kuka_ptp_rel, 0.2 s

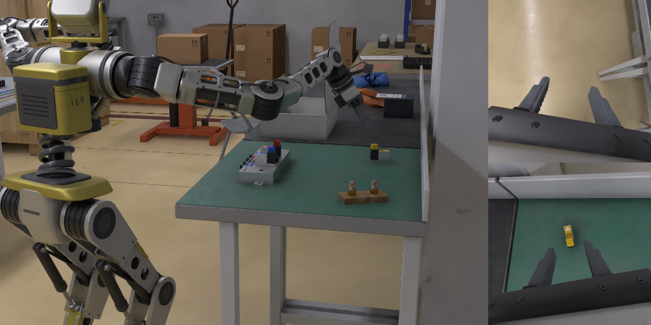R joints 64 58 -40 61 -141 84 48, 547 -610 926, 30 -45 -84, -84 -54 -1, 46. L joints 116 60 -96 133 -98 84 73, 408 200 1006, 50 0 -86, 0 -100 0, 64. Torso joints 337. Base. Camera -1259 -1303 1340, 82 50 -27, 52 -85 -1

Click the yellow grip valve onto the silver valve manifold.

R: PTP_REL {A1 0.73, A2 -2.88, A3 -0.76, A4 -7.96, A5 -0.82, A6 -5.29, A7 -3.11}
